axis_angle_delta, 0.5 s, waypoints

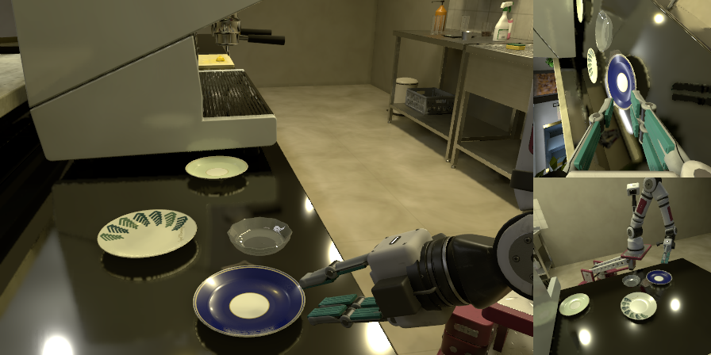R 639 -275 85, -1 -84 -55, 1 55 -84, 27. Camera 1027 -73 416, -74 -55 -38, -59 81 0

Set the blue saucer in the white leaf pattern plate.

position: -0.1 -0.2 -1.3; rotation: -0.02 -0.12 -0.99 0.7
